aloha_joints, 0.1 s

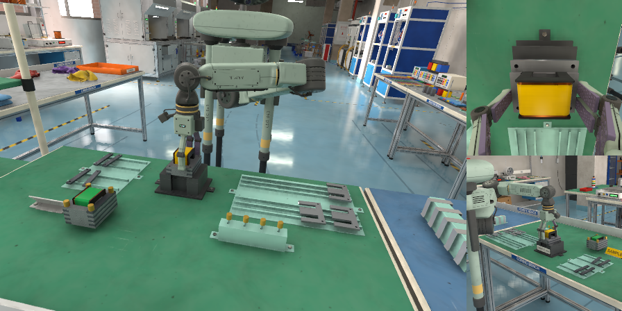R joints -55 108 80 125 70 87 19, 600 -68 95, 0 0 -100, -100 0 0, 96. Torso joints 612. Base. Camera 1325 186 466, -90 -14 -42, -18 98 6
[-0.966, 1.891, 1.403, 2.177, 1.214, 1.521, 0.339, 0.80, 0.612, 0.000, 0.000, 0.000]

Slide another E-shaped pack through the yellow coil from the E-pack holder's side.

[-0.966, 1.891, 1.404, 2.177, 1.214, 1.521, 0.339, 0.88, 0.612, 0.000, 0.000, 0.000]
